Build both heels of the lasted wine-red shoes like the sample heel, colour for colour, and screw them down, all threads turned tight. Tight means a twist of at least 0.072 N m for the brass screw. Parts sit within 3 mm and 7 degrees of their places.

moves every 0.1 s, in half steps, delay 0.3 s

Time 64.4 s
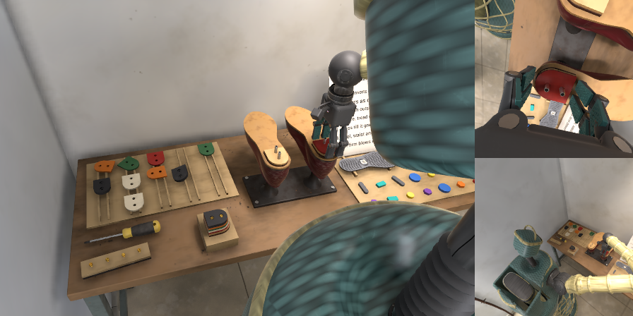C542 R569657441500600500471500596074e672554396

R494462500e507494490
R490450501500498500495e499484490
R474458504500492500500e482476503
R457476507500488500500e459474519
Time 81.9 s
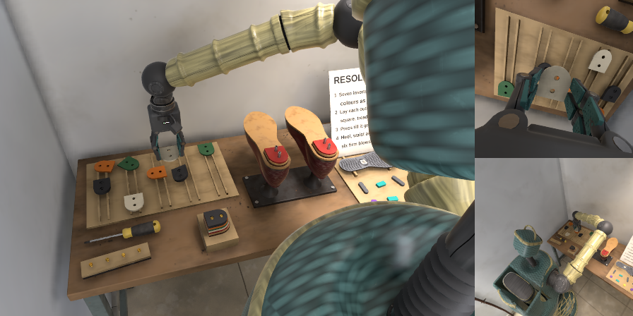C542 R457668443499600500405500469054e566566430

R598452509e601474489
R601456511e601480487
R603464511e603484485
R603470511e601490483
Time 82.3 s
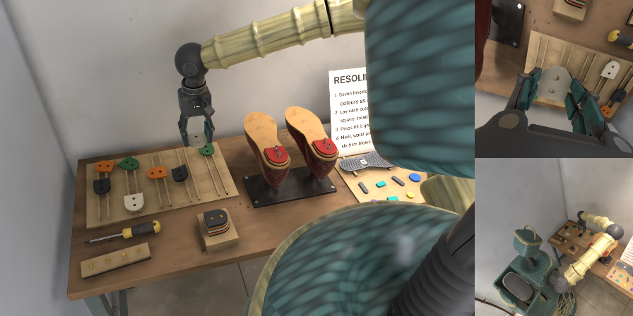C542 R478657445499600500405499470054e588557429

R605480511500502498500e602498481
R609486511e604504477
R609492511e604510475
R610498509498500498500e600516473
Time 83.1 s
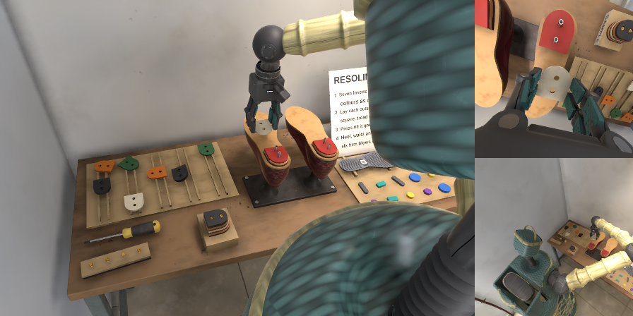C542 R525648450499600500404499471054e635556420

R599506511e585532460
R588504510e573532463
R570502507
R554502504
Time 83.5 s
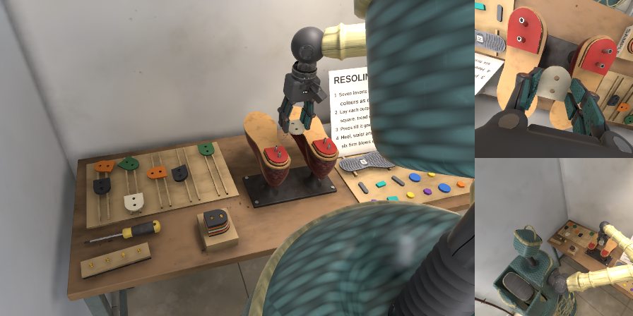C542 R548649453499600500404499472054e656562412

R536502502
R522500503
hold
hold
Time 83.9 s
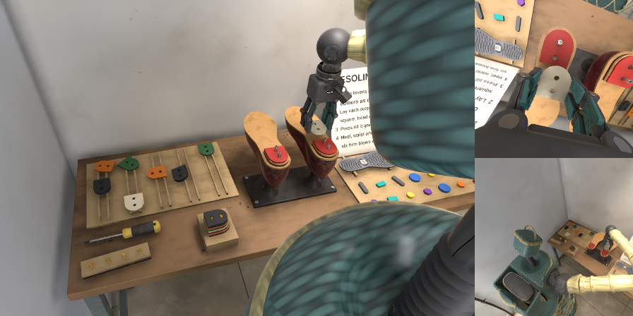C542 R563649454499600500404500472054e670569405

hold
hold
hold
hold
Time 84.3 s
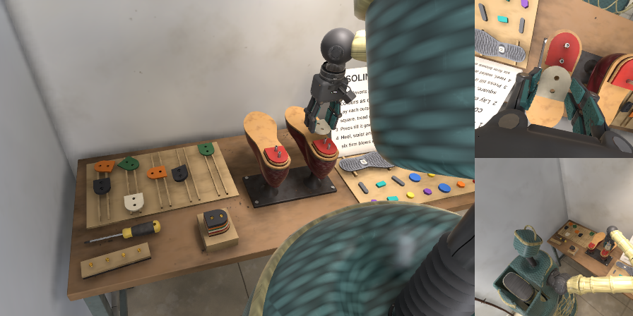C542 R565649455500600500404500472054e672569404

hold
R501498488
R504498476
R509498461
R514498449e529518480
R513498451
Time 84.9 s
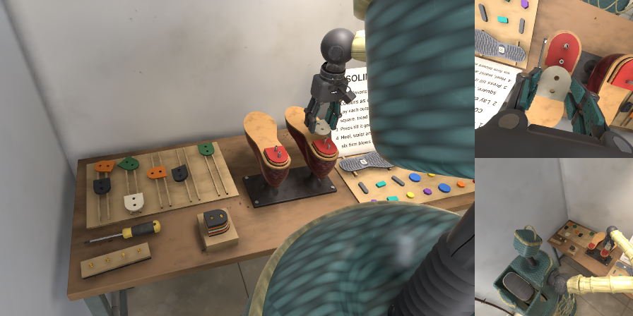C542 R565649454500600500404500472054e673569403

R509502462
R503508480498500500500
R501514492
R500514498
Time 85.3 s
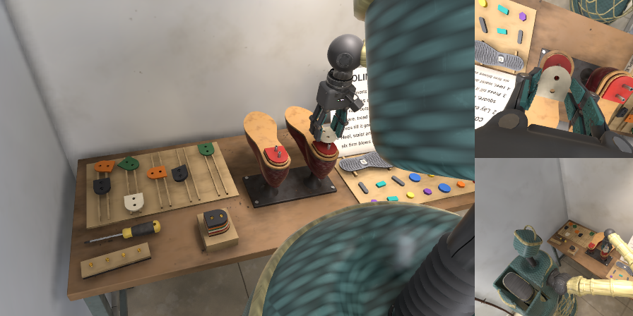C542 R568649444500600501404500472054e678572399

R500510500
R498506500
hold
hold
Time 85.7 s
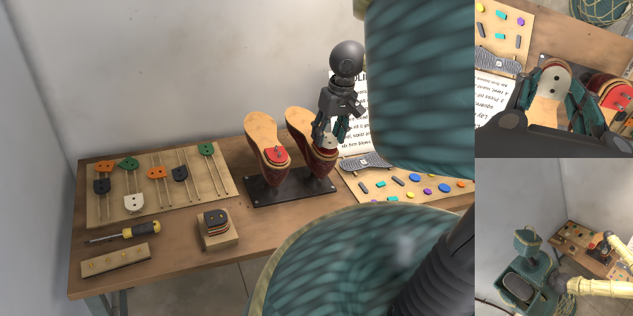C542 R568651442500600500404500472054e679574399

hold
R500506500
R500514500
R498516500
R498512498500500500510
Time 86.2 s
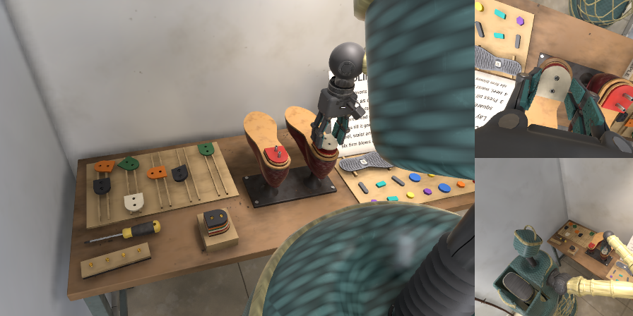C542 R568652442500600500404500472054e679574399

R498506498
hold
R500500500
hold
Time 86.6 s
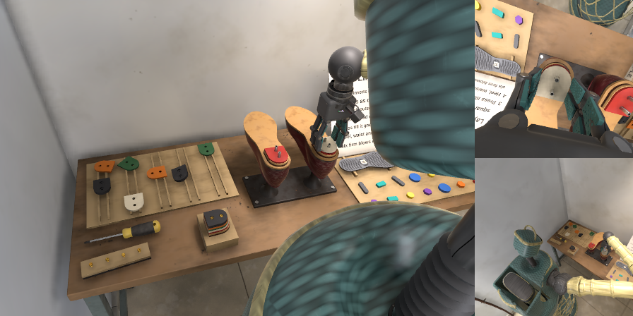C542 R568655442500600500404500472056e679574399

R500490500
R498478498
R490462497500500500503e496492500
R478454497
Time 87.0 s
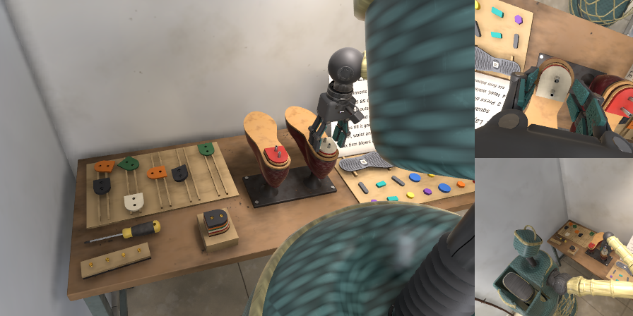C542 R568656442500600500404500472064e679574399

R454466493
R433482487
R411494484e425454543
R399498483e410456550
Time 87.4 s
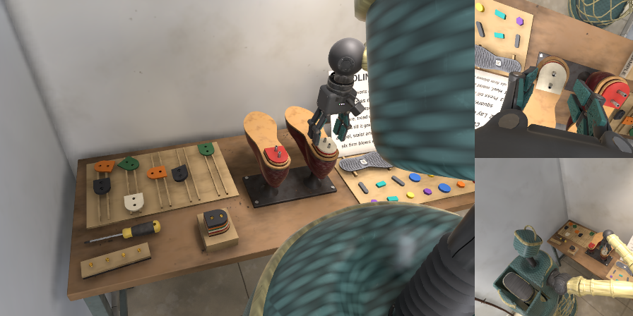C542 R566649442500600500404500472067e678572399

R395500483e405456548
R395500483e401460543
R395498481e401466539
R393500481e399472537
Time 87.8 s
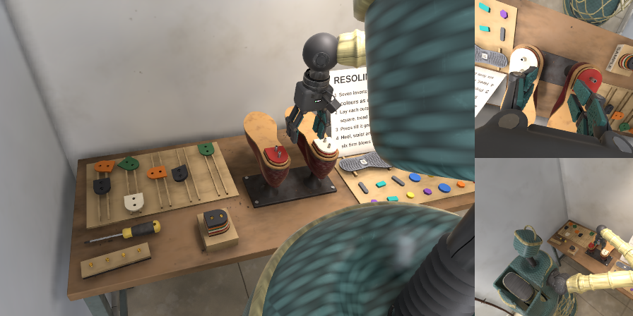C542 R548646438500600500404500472067e662562408

R393504483e398476533
R395508483502498502500e396482529
R397512483e396488527
R397518483e394494525
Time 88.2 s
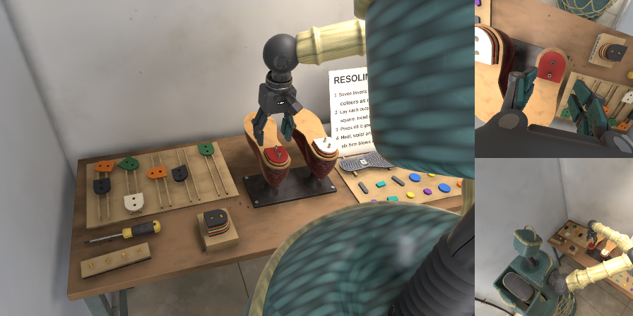C542 R525646434500600500404500472067e639553417

R397524483e394502523
R399530483e394508519
R401536483e395512517
R403540485500498500500e397518515
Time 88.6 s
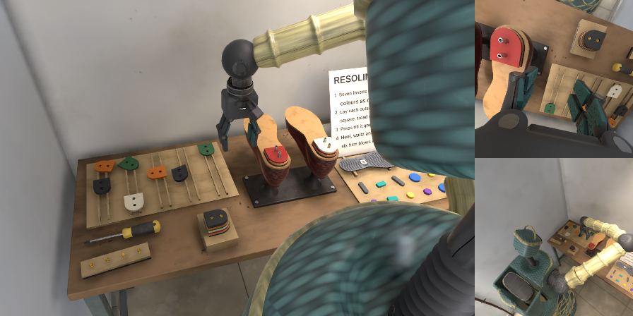C542 R502649430500600500404500471067e615550423

R405544485e399524511
R407548486e401528507
R407550486e403532505
R407552486e404538503
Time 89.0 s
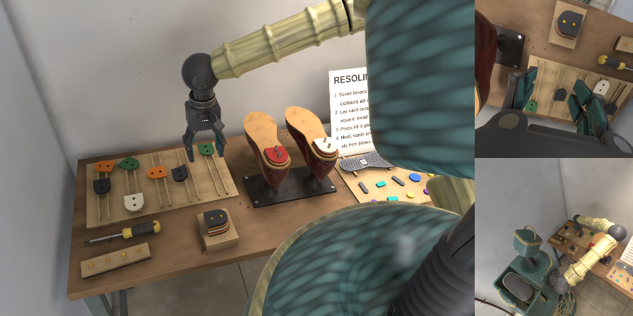C542 R480657426501600500405501470067e591552427

R407552486e406538498
R407550486502498502500e406538494
R409550486e408542490
R411550488e413546488
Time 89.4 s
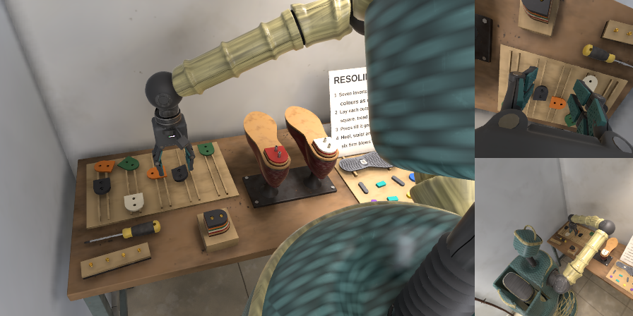C542 R459668423501600499405501470067e569560428

R421552489e423546487
R436552492e437542488
R462552495e458538493
R482546501e478530499
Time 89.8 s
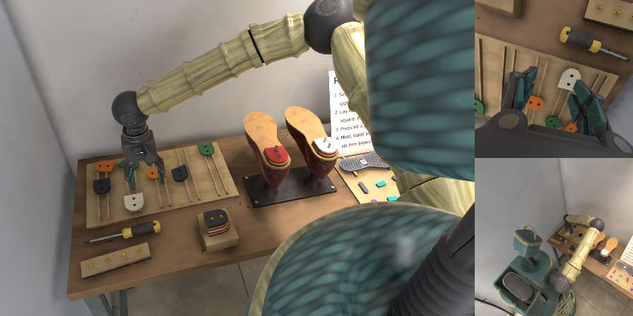C542 R439679419501600499405501469067e548569426

R494534502e490520501
R500522502
hold
hold
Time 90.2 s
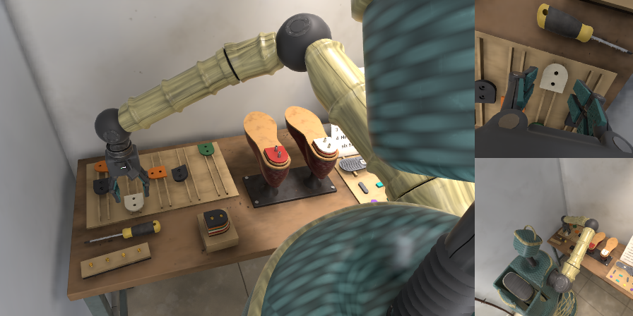C542 R429690417501600500405500469067e537578424

hold
R500500500
hold
R502502500
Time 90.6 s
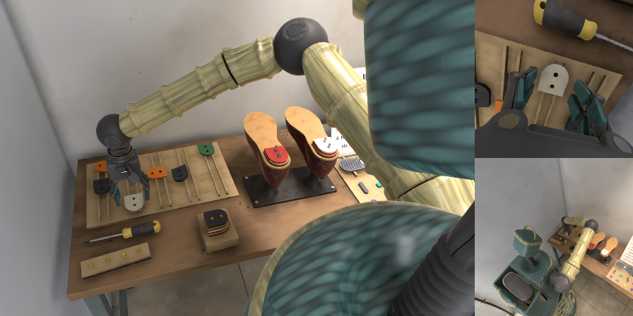C542 R429693417500600500405500469067e536579424

hold
hold
hold
R498504500
R498510500
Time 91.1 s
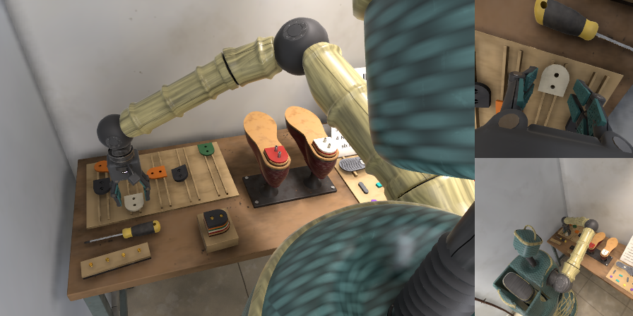C542 R429693417500600500405500469067e536579424

R500516500500498500500
R500518500
R500514498
R500510498
hold
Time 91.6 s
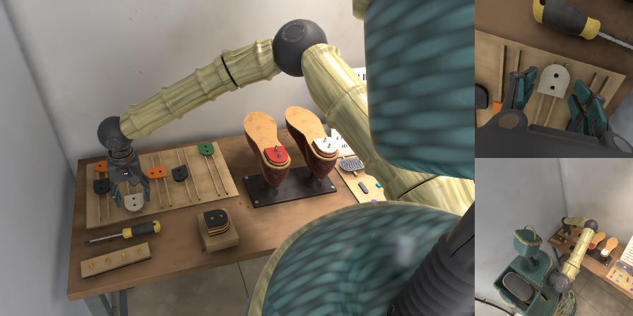C542 R429695418500600500405500469067e536580424

hold
R500500500500500500482
hold
hold
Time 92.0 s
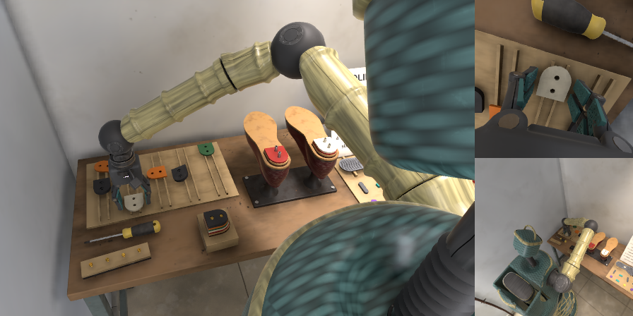C542 R429698418500600500405500469067e535582424

hold
R500498498
R500490498500500500493
R502476500500500500504e510492503
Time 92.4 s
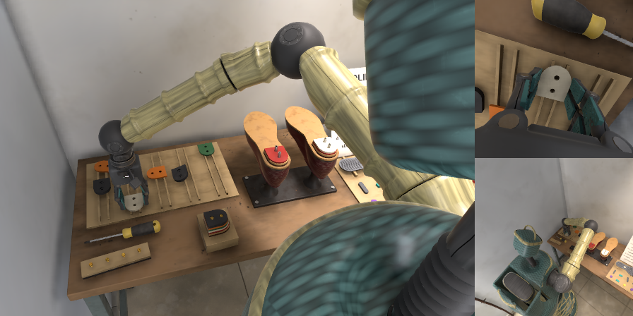C542 R429698418500600500405500469054e535582424

R510458503e522476503
R524442506e534462504
R549436513e557456512
R573440517e577452515
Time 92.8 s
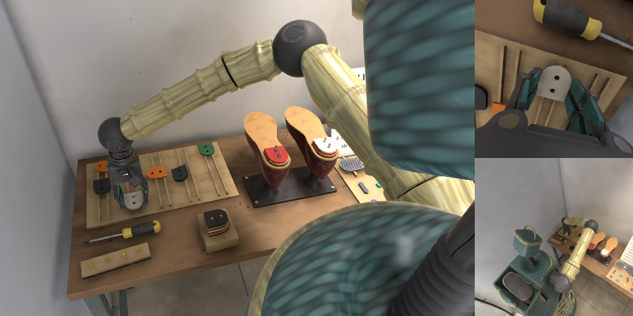C542 R430694417500600500405500469054e536581424

R585442522498502500500e587452516
R589444524e591454512
R587444522e594460510
R587446522e592462506
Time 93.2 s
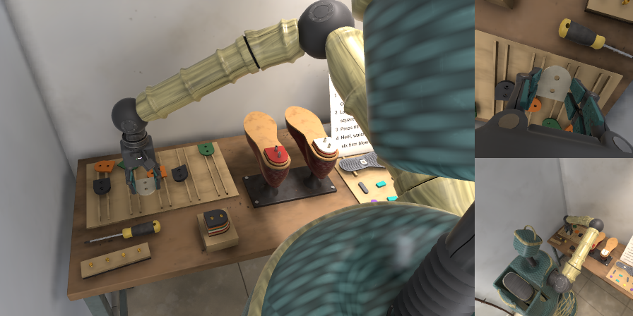C542 R442681421499600500405500469054e548571426

R589444524500502498500e594462502
R591446522e596466499
R591446522e597470495
R591446522e599474493
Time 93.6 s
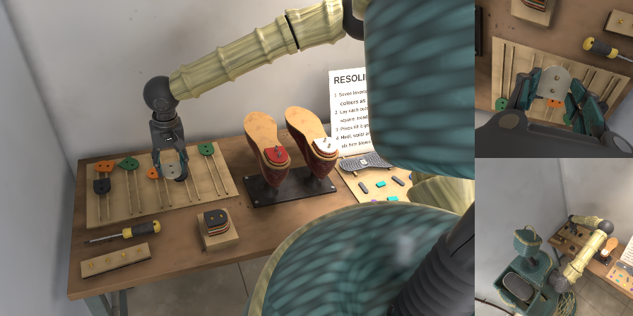C542 R461669426499600500405499469054e569561429

R591452522498502498500e599480491
R595460524e599484487
R597466525e601490485
R599470525e601496483
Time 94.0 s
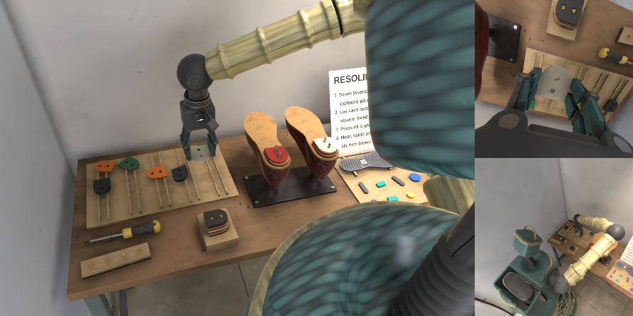C542 R481657431499600501405499470054e591554428

R602480527e602502481
R600488527e598508479
R591496522500502498500e588512480
R581500522e577514481
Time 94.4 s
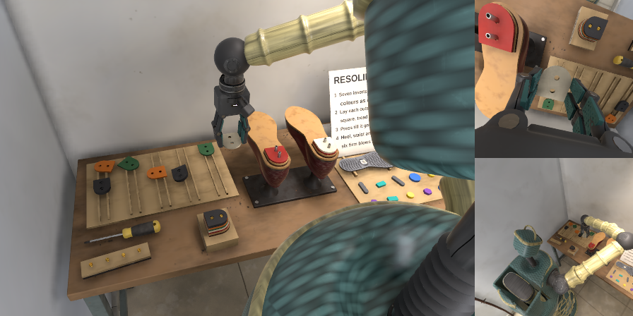C542 R502650437499600500404499471054e613552425

R567504517
R551504514
R534502508
R518500503
